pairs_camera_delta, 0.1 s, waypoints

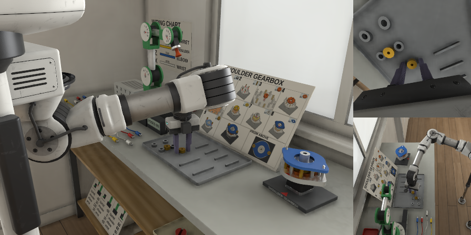R 20 112 1154, 0 93 37, 94 -13 32, 34. Base. Camera 538, 0 -93 -36

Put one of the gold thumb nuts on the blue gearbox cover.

position x=+0 y=+0 z=+0 rotation rx=+0.1 ry=-0.3 rz=+0.0 grip=-22 | base forward=+0 left=+0 turn_left=+0.0
